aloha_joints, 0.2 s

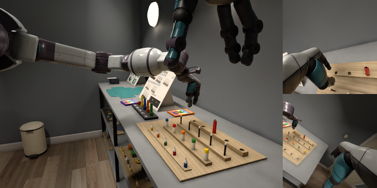R joints 42 108 -3 130 88 -61 43, 546 -408 406, 0 0 -100, 100 0 0, 119, tips 21 -14 152, 30 130 154, 6 130 155. L joints 99 26 -78 83 37 -87 82, 898 82 150, 2 1 -100, -89 -45 -3, 16, tips 22 -33 153, 23 -83 155, 9 -55 92. Torso joints 463. Base. Camera 323 -657 415, 36 90 -23, 93 -37 -2
[1.731, 0.448, -1.357, 1.440, 0.651, -1.524, 1.426, 0.13, 0.022, -0.033, 0.153, 0.023, -0.083, 0.155, 0.009, -0.055, 0.092, 0.733, 1.891, -0.059, 2.272, 1.537, -1.060, 0.759, 1.00, 0.021, -0.014, 0.152, 0.030, 0.130, 0.154, 0.006, 0.130, 0.155, 0.463, 0.000, 0.000, 0.000]

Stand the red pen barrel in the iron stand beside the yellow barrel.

[1.744, 0.336, -1.369, 1.338, 0.640, -1.521, 1.432, 0.14, 0.022, -0.033, 0.153, 0.023, -0.082, 0.155, 0.009, -0.055, 0.092, 0.739, 1.889, -0.063, 2.272, 1.538, -1.059, 0.757, 1.00, 0.021, -0.014, 0.152, 0.030, 0.130, 0.154, 0.006, 0.130, 0.155, 0.463, 0.000, 0.000, 0.000]
